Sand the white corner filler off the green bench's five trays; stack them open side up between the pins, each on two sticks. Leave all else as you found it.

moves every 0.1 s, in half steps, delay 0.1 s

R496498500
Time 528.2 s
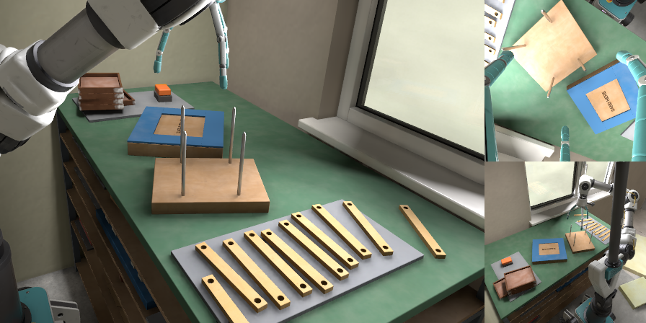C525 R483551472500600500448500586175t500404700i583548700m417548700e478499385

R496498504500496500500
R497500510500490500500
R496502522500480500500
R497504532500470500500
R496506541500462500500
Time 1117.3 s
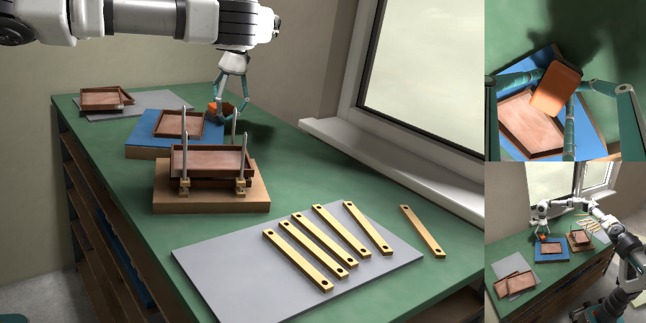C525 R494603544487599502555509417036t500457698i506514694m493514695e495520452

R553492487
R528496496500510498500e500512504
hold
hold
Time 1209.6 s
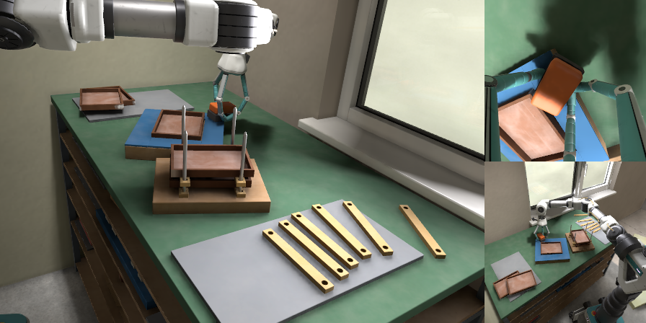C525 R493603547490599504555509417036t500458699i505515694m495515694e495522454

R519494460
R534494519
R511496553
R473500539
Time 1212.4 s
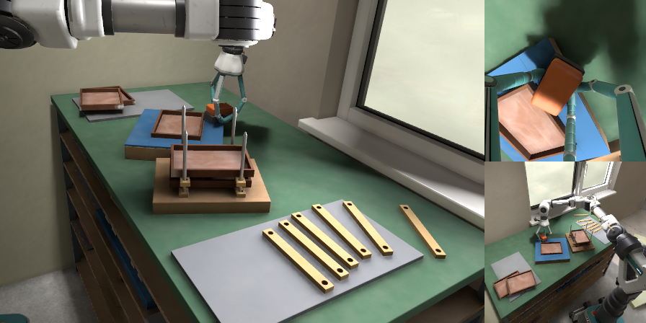C525 R493603540490599504554509417036t500458699i505515694m496515694e496518450

R511494553
R473498539
R464498475
R482496429
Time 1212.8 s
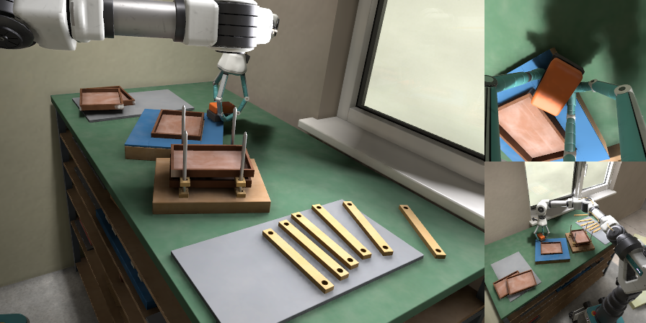C525 R493603546489599504555509417036t500458699i505515694m496515694e495521454

R519496460
R534494519
R511494553
R473498539
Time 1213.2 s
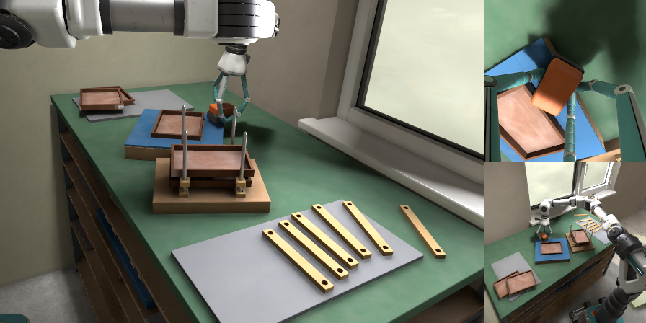C525 R495602543490599504555509417036t500458699i505515694m496515694e496517450

R464498475
R482496429
R519496460
R534494521
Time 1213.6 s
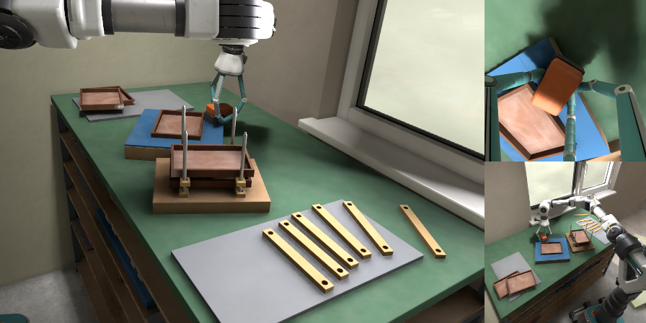C525 R493603540490599504555509417036t500458699i505515694m496515694e496518450

R511494553
R473498539
R464496475
R482496429
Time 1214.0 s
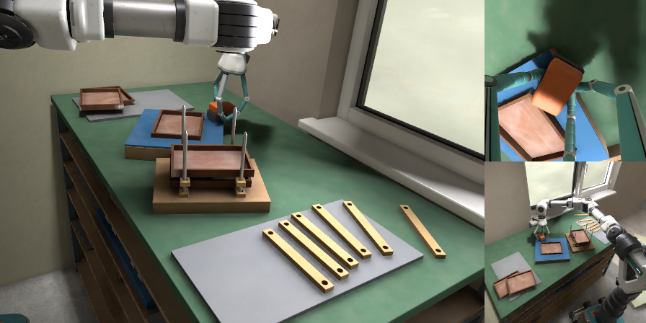C525 R493603546489599504555509417036t500458699i505515694m496515694e495521454

R519496460
R534494519
R509494553
R473500539
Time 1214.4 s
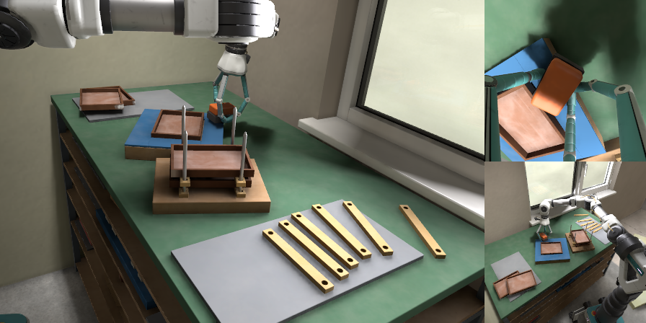C525 R495602543490599504555509417036t500458699i505515694m496515694e496517450

R464498475
R481496427e511444441
R513496445
R528494494
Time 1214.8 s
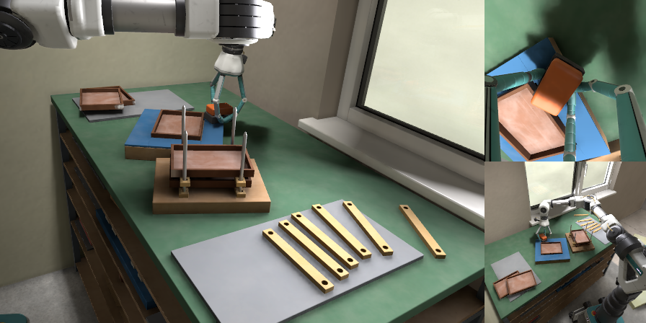C525 R493603540490599504555509417036t500458699i505515694m496515694e496517450

R510494527
R484496526
R471498489
R482498457500502500500
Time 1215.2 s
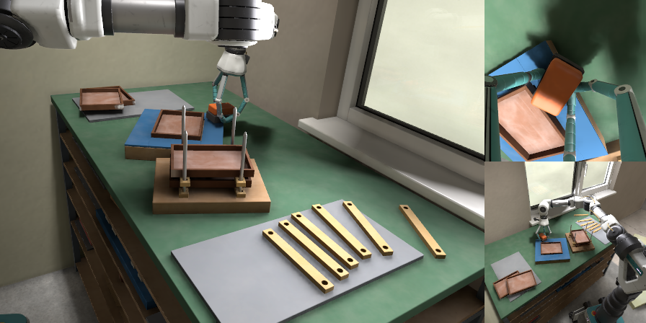C525 R493603543489599504555509417036t500458699i505515694m496515694e496518450

R529498467500512500500
R565496490498522502500
R569494508498522502500
hold
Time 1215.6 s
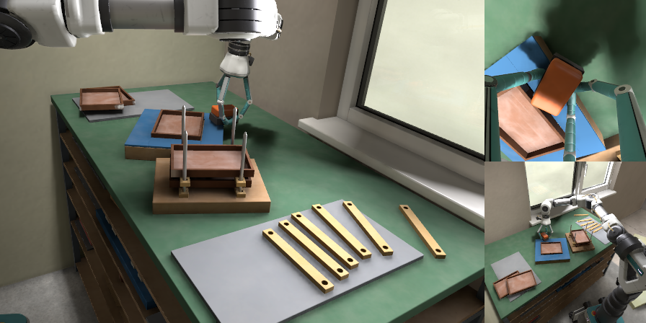C525 R498603539489599504548509413036t500458699i505515694m496515694e496515447

hold
R502494498
R500494498500500498500
hold
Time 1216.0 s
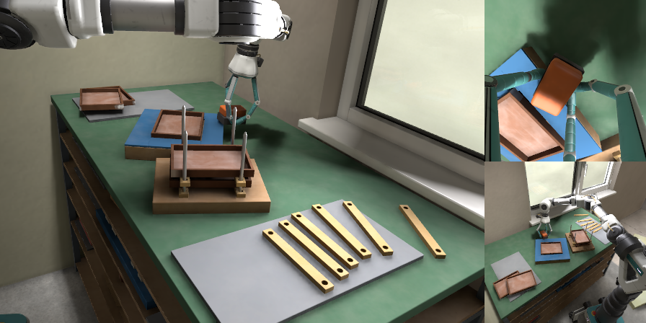C525 R502603540489599504545509411036t500458699i505515694m496515694e496517449

R498496498
hold
R489496511502494500500
R473496535502480500500
R452496546502476500500
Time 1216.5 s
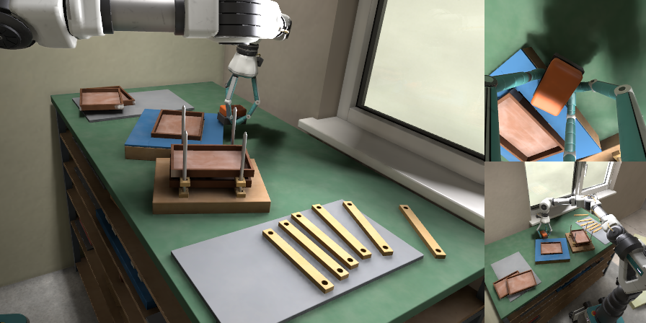C525 R502603540489599504546508411036t500458699i505515694m496515694e496517449

R431496540502482500500
R436496500
R461496441
R500496438
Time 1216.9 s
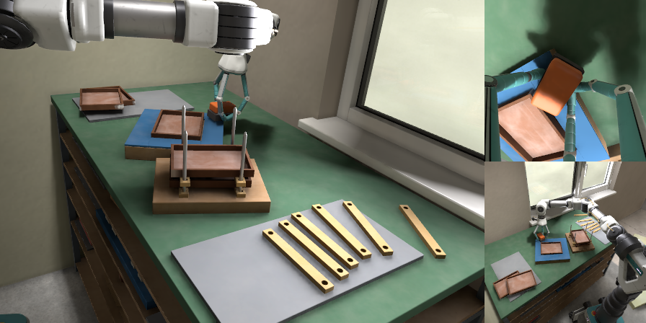C525 R493603547489599503555509417036t500458699i505515694m496515694e495522454

R529496491
R524494542
R489496555
R465498507
